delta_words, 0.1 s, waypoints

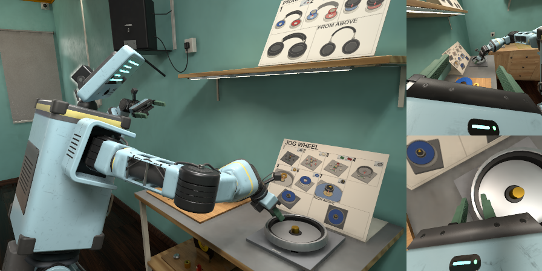R 239 482 926, 55 80 24, 40 0 -91, 30. L -236 120 1309, 75 7 -65, -63 36 -69, 110. Base. Camera 538, -1 19 98, 100 5 0

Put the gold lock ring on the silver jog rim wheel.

R left 2 up 17 away 1 tipright 1 L near 1 tipaway 0 B500500500
